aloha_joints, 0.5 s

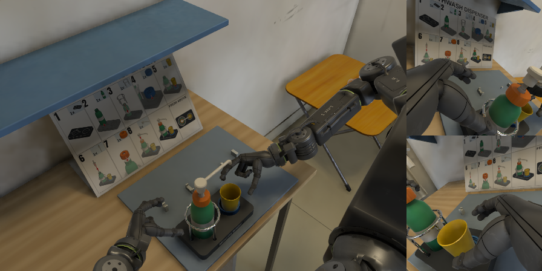R joints 57 61 -97 131 -17 -24 149, 393 -37 100, -4 88 -48, 100 4 0, 71, tips 12 -2 104, 20 82 106, 5 81 105, -8 34 55, -18 33 50. L joints 35 75 -51 114 135 -33 0, 436 173 166, -27 -84 -48, -95 31 0, 78, tips 13 6 104, 20 -84 106, 5 -85 105, -9 -34 56, -18 -32 50. Torso joints 707. Base. Camera 121 422 800, 46 -55 -70, -78 -62 -3
[0.604, 1.307, -0.893, 1.989, 2.351, -0.577, 0.008, 0.96, 0.013, 0.006, 0.104, 0.020, -0.084, 0.106, 0.005, -0.085, 0.105, -0.009, -0.034, 0.056, -0.018, -0.032, 0.050, 0.986, 1.064, -1.695, 2.286, -0.289, -0.424, 2.602, 0.88, 0.012, -0.002, 0.104, 0.020, 0.082, 0.106, 0.005, 0.081, 0.105, -0.008, 0.034, 0.055, -0.018, 0.033, 0.050, 0.707, 0.000, 0.000, 0.000]

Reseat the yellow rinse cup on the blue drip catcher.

[0.604, 1.307, -0.893, 1.990, 2.351, -0.576, 0.007, 0.96, 0.013, 0.005, 0.104, 0.020, -0.085, 0.106, 0.005, -0.084, 0.105, -0.009, -0.034, 0.055, -0.018, -0.032, 0.050, 0.963, 0.948, -1.693, 2.254, -0.274, -0.500, 2.572, 0.79, 0.012, 0.001, 0.104, 0.020, 0.078, 0.106, 0.005, 0.077, 0.105, -0.008, 0.033, 0.055, -0.018, 0.033, 0.049, 0.707, 0.000, 0.000, 0.000]
